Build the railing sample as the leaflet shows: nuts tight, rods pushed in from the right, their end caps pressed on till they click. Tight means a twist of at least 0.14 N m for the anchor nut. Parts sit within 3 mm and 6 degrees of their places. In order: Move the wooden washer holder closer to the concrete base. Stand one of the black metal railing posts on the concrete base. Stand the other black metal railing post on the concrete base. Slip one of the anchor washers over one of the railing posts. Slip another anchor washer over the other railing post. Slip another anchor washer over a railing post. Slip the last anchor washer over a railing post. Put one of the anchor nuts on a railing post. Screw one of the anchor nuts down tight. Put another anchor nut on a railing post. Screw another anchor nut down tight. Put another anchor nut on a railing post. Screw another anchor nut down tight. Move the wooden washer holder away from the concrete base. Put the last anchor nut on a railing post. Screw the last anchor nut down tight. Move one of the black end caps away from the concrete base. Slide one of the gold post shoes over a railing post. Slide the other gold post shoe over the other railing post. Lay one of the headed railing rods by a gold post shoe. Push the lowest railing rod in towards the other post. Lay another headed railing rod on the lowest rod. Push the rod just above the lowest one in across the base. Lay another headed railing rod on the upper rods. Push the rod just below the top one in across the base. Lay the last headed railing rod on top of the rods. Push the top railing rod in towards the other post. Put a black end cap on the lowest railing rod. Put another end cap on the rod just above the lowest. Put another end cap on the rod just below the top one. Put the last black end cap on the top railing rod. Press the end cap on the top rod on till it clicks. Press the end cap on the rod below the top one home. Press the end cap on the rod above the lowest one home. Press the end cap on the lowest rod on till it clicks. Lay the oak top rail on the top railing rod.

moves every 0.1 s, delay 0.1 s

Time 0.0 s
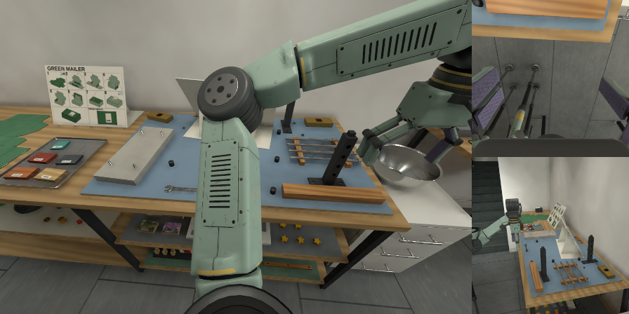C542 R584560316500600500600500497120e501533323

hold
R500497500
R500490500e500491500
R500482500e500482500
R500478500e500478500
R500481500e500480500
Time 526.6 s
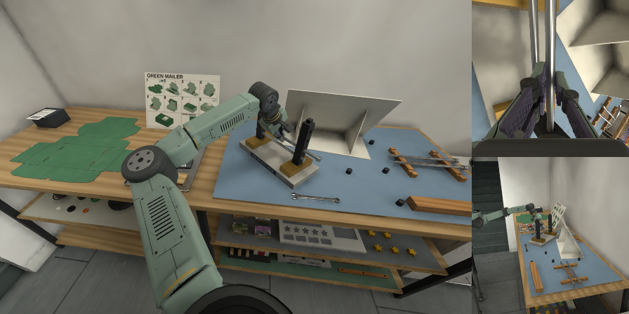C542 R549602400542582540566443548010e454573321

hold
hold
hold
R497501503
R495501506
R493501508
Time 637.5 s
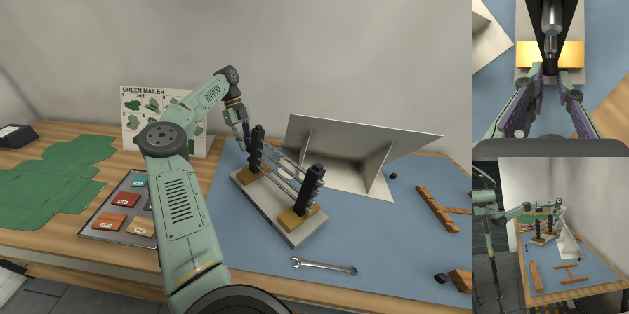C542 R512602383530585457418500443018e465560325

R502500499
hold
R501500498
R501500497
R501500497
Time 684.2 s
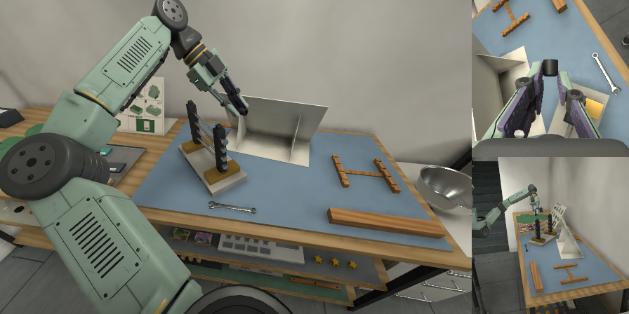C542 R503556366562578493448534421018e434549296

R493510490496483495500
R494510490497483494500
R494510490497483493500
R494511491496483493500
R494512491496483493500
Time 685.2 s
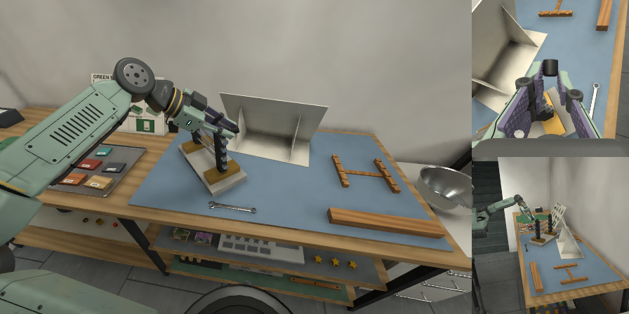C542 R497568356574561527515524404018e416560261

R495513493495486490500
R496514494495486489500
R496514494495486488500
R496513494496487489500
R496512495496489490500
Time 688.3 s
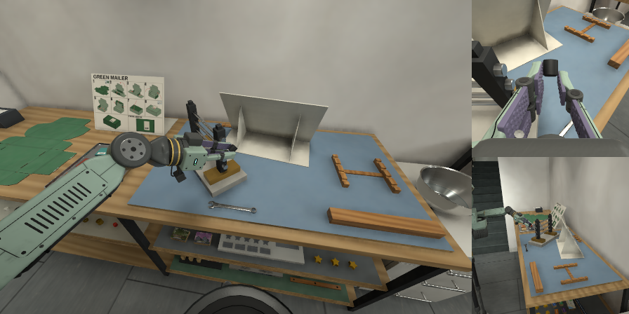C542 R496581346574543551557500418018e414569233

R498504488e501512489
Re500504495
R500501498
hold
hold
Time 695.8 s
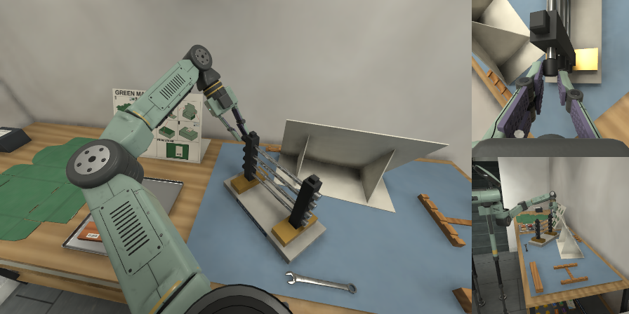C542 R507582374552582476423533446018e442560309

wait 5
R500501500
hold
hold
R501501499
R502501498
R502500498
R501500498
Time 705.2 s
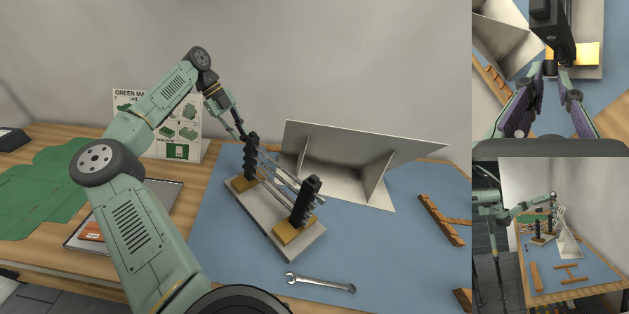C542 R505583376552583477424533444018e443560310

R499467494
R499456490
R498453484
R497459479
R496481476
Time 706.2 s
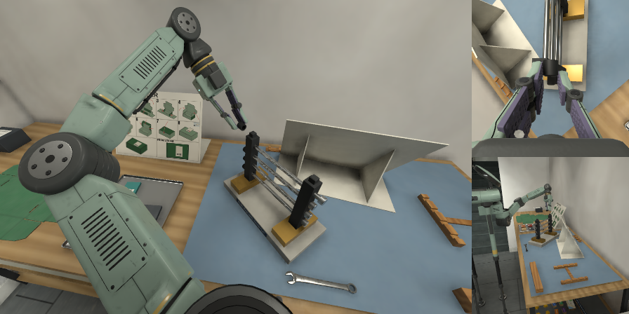C542 R503563361552583477424533444018e438550301

R499501500
hold
R500500500
hold
B498498500
B491495500
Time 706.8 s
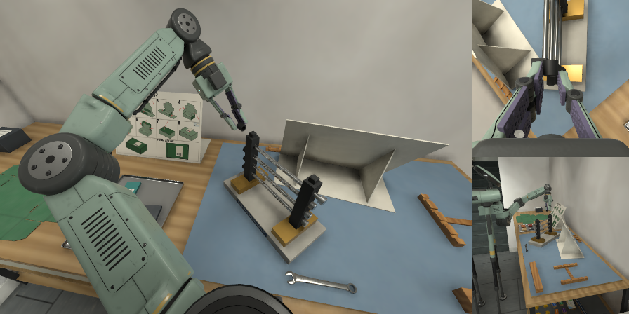C542 R503563361552583477424533444018e438551301

B481490500
B471484499
B463479499
B456475499
B451472500
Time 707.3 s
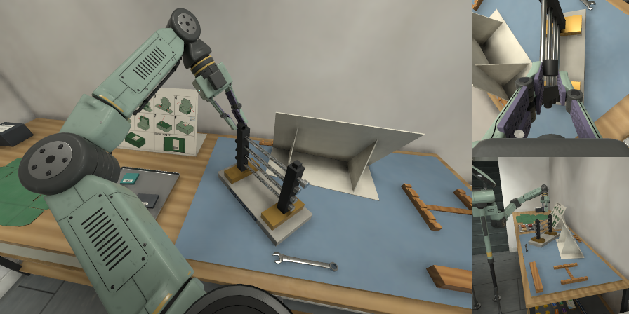C542 R503563361552582477424533444018e436551303

B446470500
B443468499
B444469499
B444469499
B446470499
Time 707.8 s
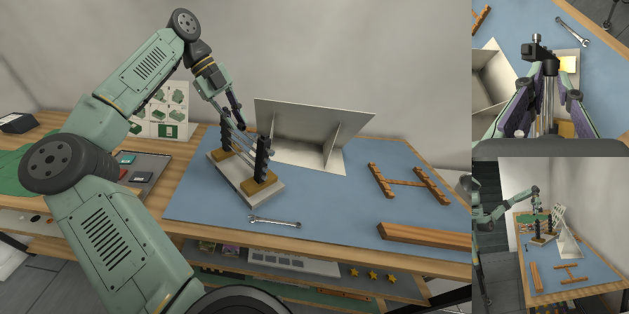C542 R503563361552583477423533444018e436550304

B450472499
B456475499
B464480499
B472485500
B481489500
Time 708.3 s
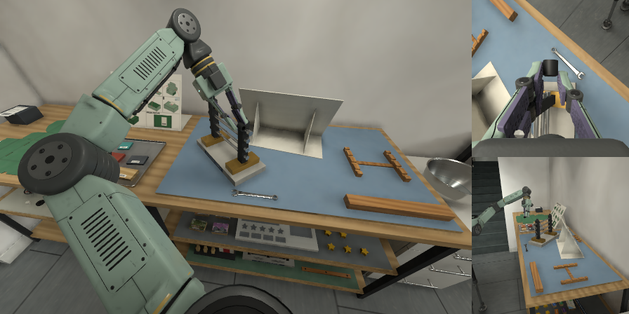C542 R503563361552583478423533444018e437551302

B491494500
hold
hold
hold
hold
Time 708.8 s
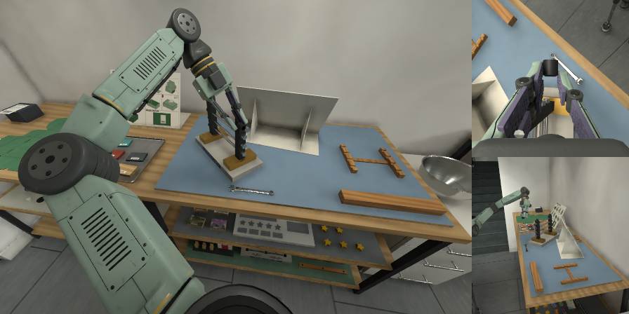C542 R503563361552582477424533444018e438551300

hold
hold
R500500501500499500500
R502502504500495499500
R504504507499490499500
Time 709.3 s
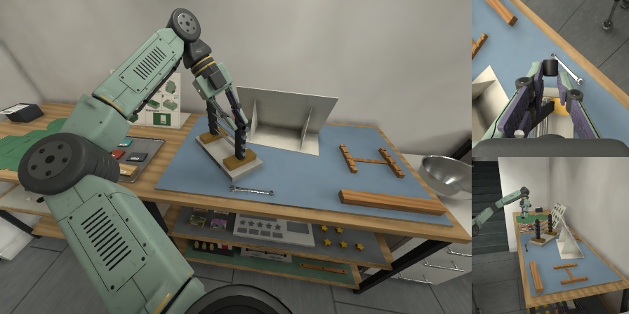C542 R503563362552582478424533443018e438551301

R505505509499485498500
R506505509499483497500
R506506506498482496500
R505506503498482496500
R504506502498482495500
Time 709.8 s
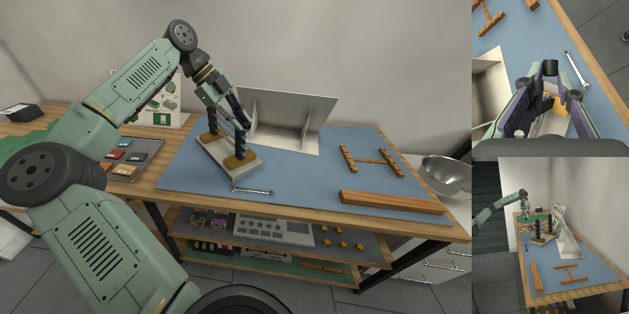C542 R506566366560579492446534423018e434552296

R504506501497482495500
R504506501497483494500
R504506502497483494500
R504507502496483493500
R504507501496483493500
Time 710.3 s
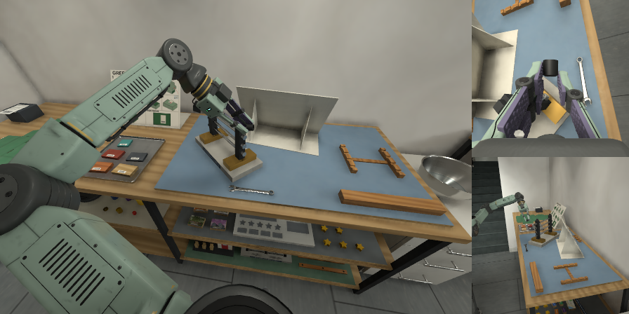C542 R509570367568573510478533408018e427554286

R503507501496483492500
R503506501497484492500
R503506502496484491500
R503507502496484490500
R502507501496485490500
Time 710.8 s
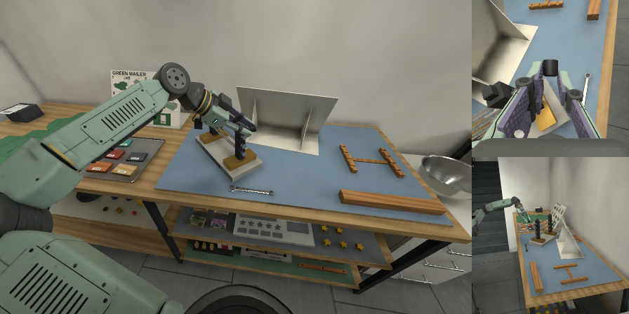C542 R511574368573563527513526404018e422556277

R502507501496485490500
R502507501495486489500
R503507501495486488500
R502507501496487488500
R501507500496487489500
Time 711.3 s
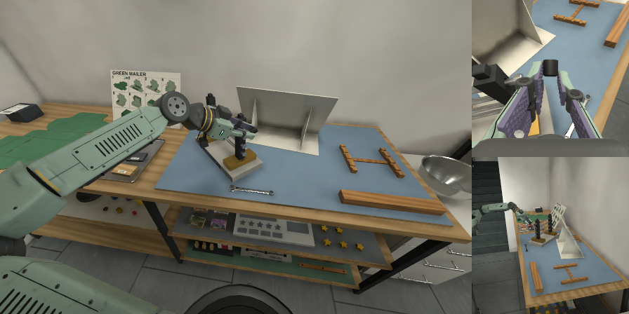C542 R512578368575551542543512410018e418557267

R501506500496489490500
R502504501497492493500
R501503501498495496500
hold
hold
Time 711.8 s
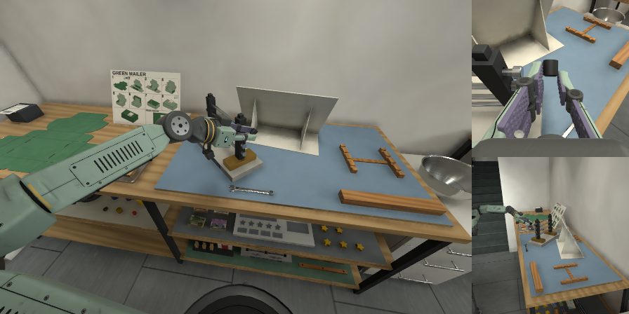C542 R513580369574543552557500418018e417556262

R500500500500500500500
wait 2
R505503504
R509506508e502502512
R508507511e502503514
R503505512
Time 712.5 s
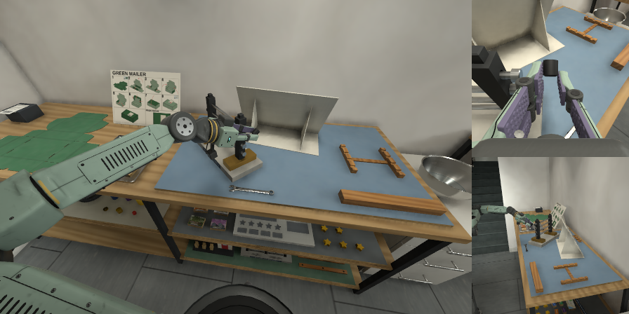C542 R515581371574543551557500418018e418556264

R498502511
R495501510
R493500510
R493500510
R493500509
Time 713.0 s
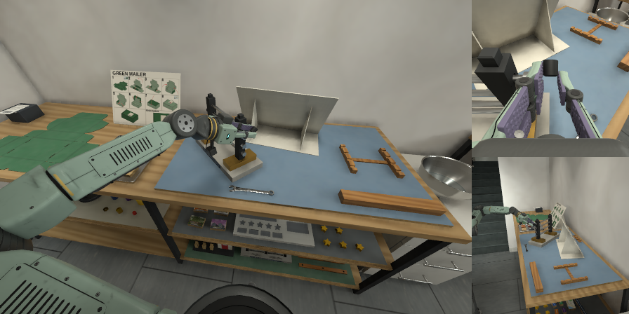C542 R513583377574543552557500418018e418559269

R495500507
hold
hold
R502500496
R506498491
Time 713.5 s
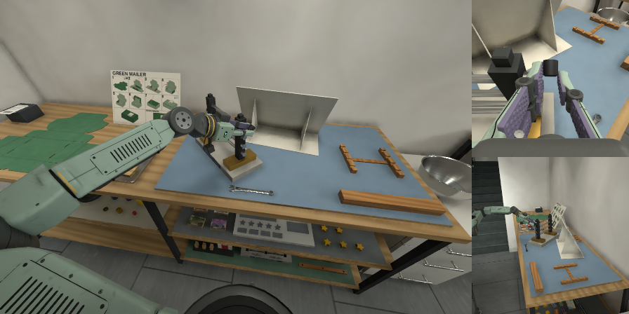C542 R512583379574543552557500418018e418560271

R509488487
R510476487
R506464492
R502457497
R500457500e504488500
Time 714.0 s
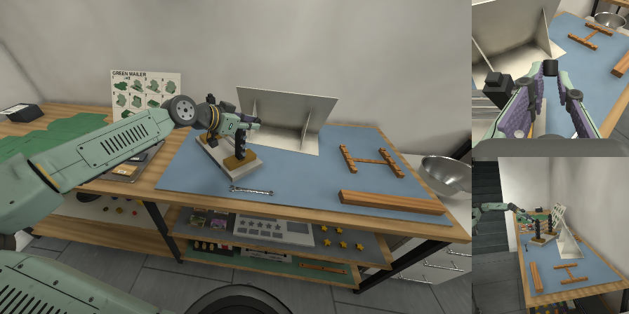C542 R515570374574543552557500418018e420552267

R500460500
R501467500
R501474500
R500483500
R499489501
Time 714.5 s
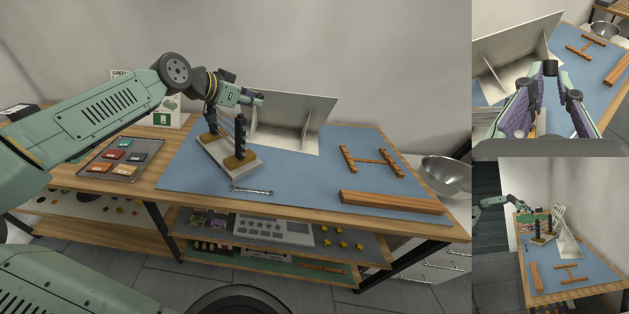C542 R516552373574543552557500418018e422544267

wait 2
R500500500
hold
B501500500
B506502500
B515506500
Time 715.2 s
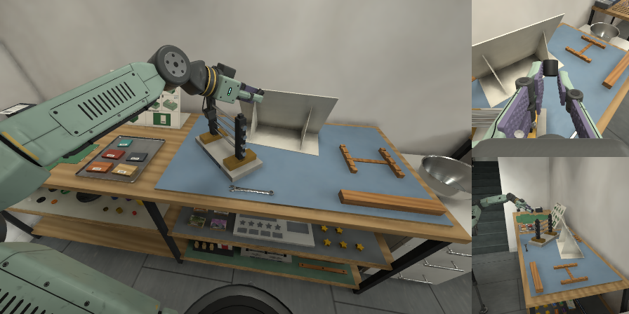C542 R515550374574543552557500418018e423543267

B526511500
B536514499
B544517499
B551520499
B558522499
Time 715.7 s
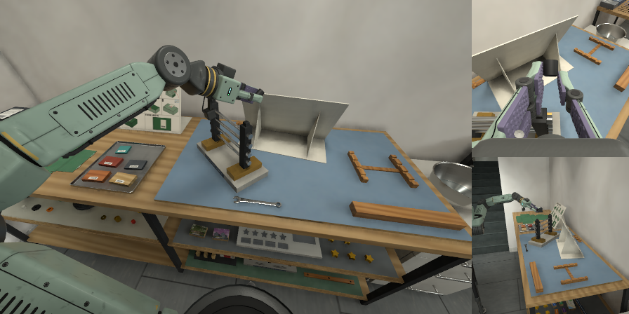C542 R515550374574543552557500418018e423543267

B560523499
B561524499
B560524499
B556522499
B551519499
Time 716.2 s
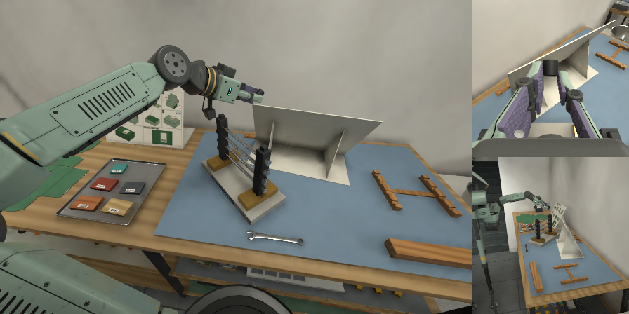C542 R515550374574543552557500418018e423543267

B545517499
B536514500
B527511500
B518507500
hold
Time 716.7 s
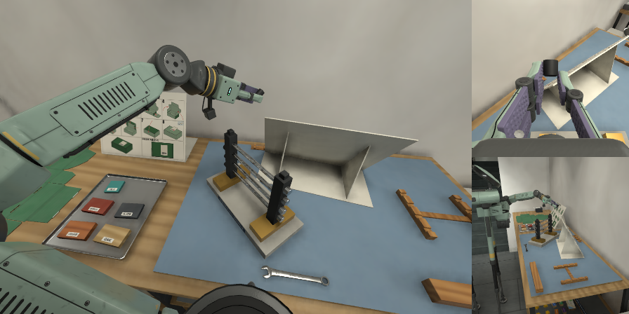C542 R515550374574543552557500418018e423544267

hold
hold
hold
R500501501
hold
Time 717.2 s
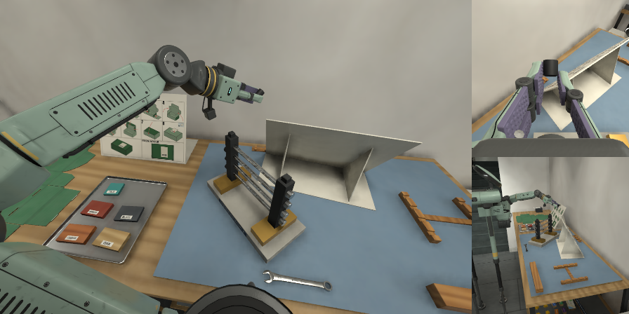C542 R515550374574543552557500418018e423543267

hold
hold
R494503500501503503500
R487506499503507507500
R482509500504510510500
R482511500504512512500
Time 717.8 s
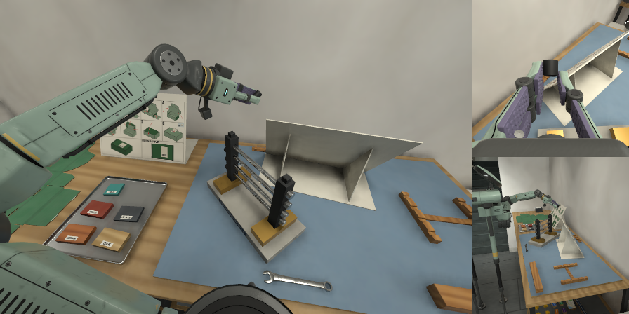C542 R513551373574545549553505415018e422546268

R484511501504514512500
R487511503504514512500
R489512503504514512500
R489513503504515511500
R489513502504515510500
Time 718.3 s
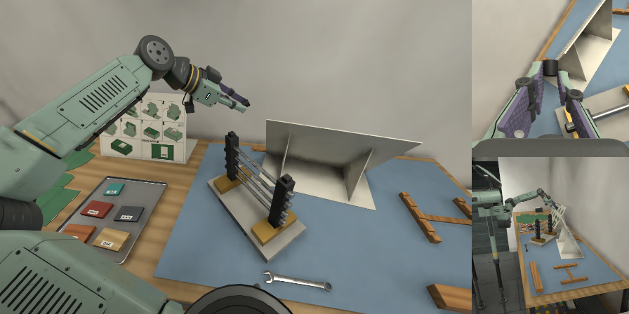C542 R505557374574558534527521406018e423551276

R489513502504515509500
R490512502504516509500
R490513502504516509500
R491514502504516508500
R491513502504516507500
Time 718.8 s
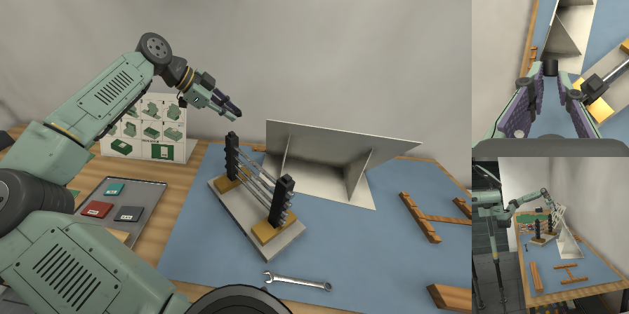C542 R498565375570569518494531405018e426554285

R491514502504517507500
R491515502503517507500
R492515502503517506500
R493514501503517506500
R493514501502517505500
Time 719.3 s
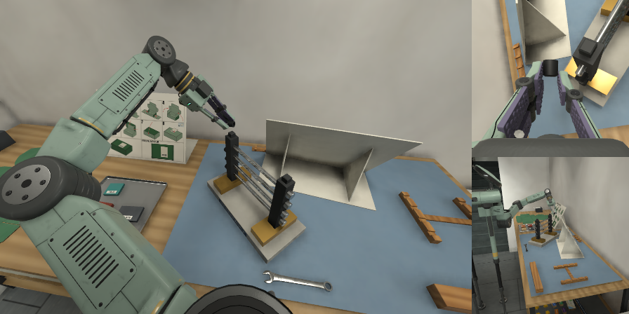C542 R494572376565576501460534415018e431557294

R493515501502518504500
R493516502502518503500
R494515501502517503500
R495513500502515503500
R496510501501512503500e509498509
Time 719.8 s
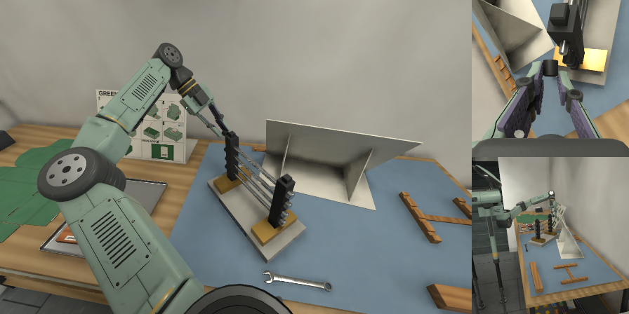C542 R490580377558580485435534432018e437560303

R497505501501507502500e506493505
R499502500e502492500
hold
hold
hold
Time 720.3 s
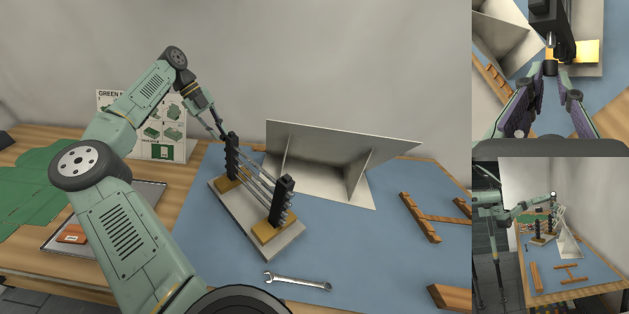C542 R488583377552583478424533444018e439558305

R501497498
R501494495501500501500
R502495493
R503497493
R502499496
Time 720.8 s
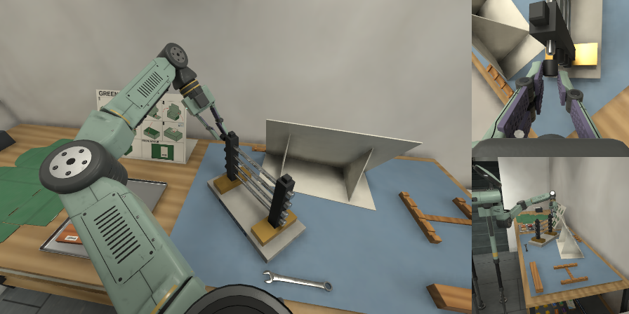C542 R489582375551583479424533444018e438557304

hold
hold
R502500499
R503500498
R502499498
R501499498
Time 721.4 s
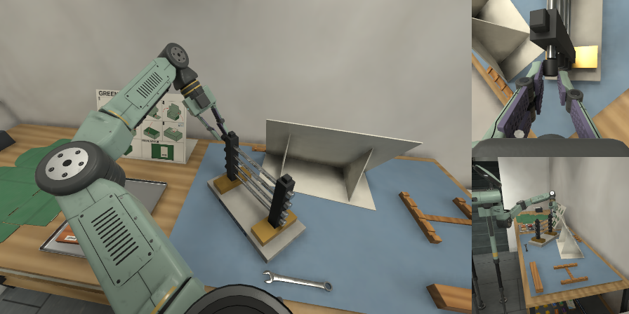C542 R490581374551583479424533444018e437556303

R500500498
hold
R500501499
R501501499
R501500500
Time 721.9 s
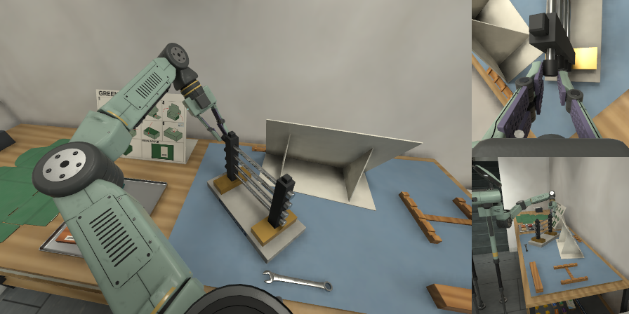C542 R490581373551583479424533444018e437556302

R501499500
R501499499
R501500497
R501500497
R502500498
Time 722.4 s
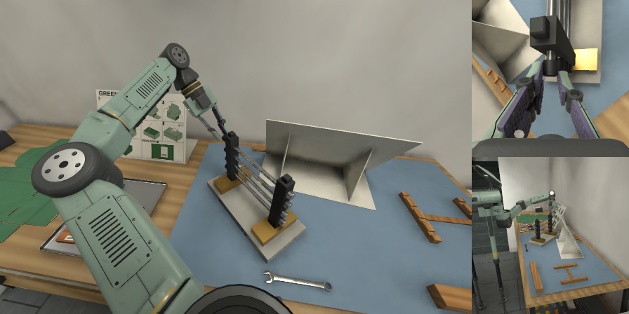C542 R491581372551583479424533444018e436556302

R501502499
R500503500
hold
R499502502
hold
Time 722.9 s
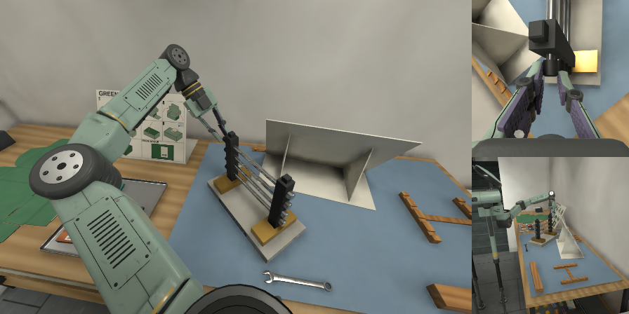C542 R491582372552583479424533444018e436557301

R499502502
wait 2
R499501501
R500500501
R501499500
R501499499
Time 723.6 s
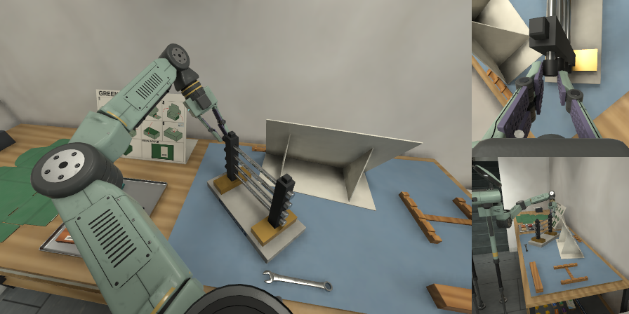C542 R491582372551583479424533444018e436557302

R501500498
R501500498
R501500498
R501500498
R502500498
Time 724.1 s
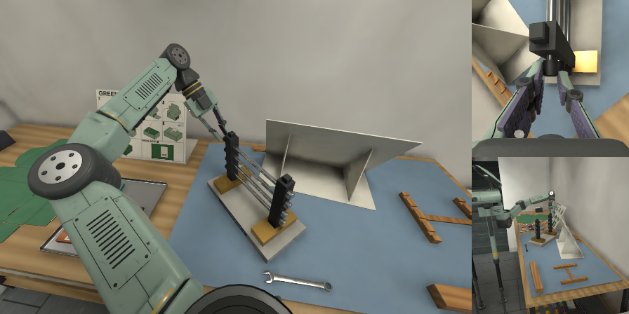C542 R492581371551583479424533444018e436556301

hold
R501499498
R501499498
R501500499
hold
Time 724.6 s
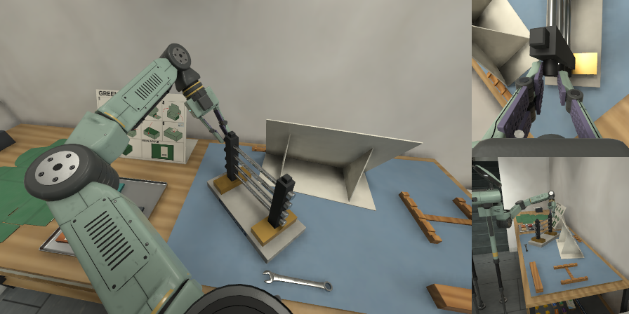C542 R493581370551583479424533444018e435556300

hold
R500500500500500500510
R500500500500500500509
hold
hold
hold
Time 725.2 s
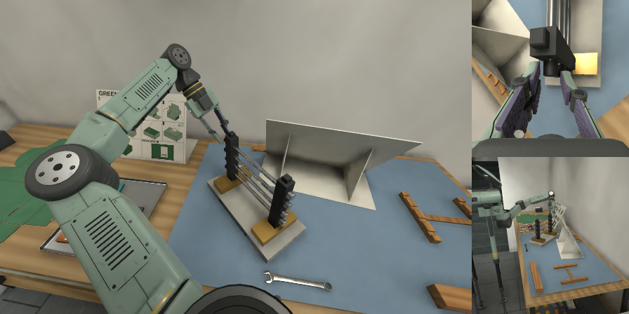C542 R493581370551583479424533444028e435556300

hold
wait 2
R495495503
R490490507501500499540
R486489510503503498540
R484491511505507497540
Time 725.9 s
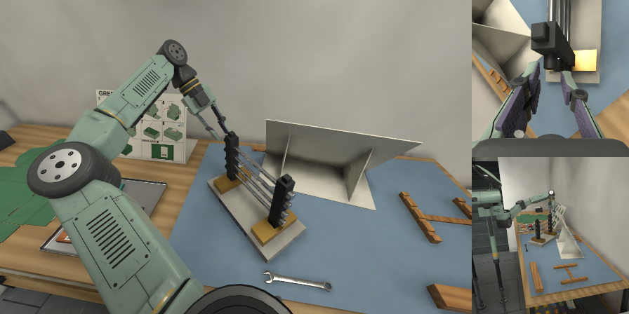C542 R490579372552583480424534445029e436556301

R484495509507511495540
R485498507509513494537e502502503
R486500506511513493500e499497499
R486499506512512493500
R485498506513512494500
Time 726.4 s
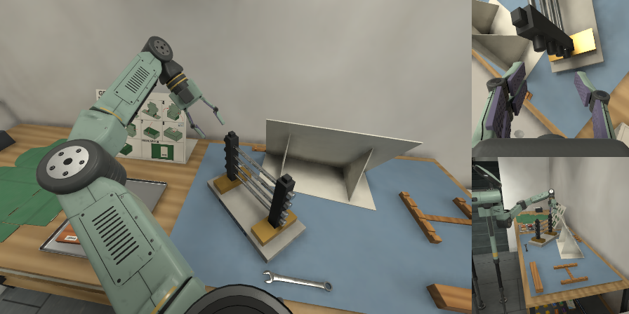C542 R481576377557580481419550469069e438556303

R486497505513511494500
R487495502513509494500
R488494499514509494500
R493492494515509495500
R498492490516508495500
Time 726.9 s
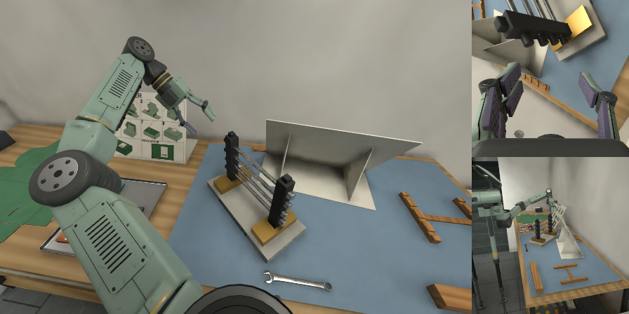C542 R474574378563577490423563500076e434559301

R503494489515507495500
R505496489515507495500
R507497489516507496500
R507498489516507497500
R507499489517506497500
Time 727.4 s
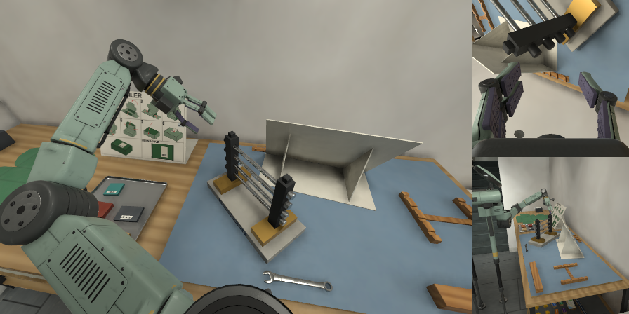C542 R477571372568573504430564530076e426566290

R508500489517506497500
R508500489517506498500
R508501490517506498500
R508502491517506498500
R507503491516506499500
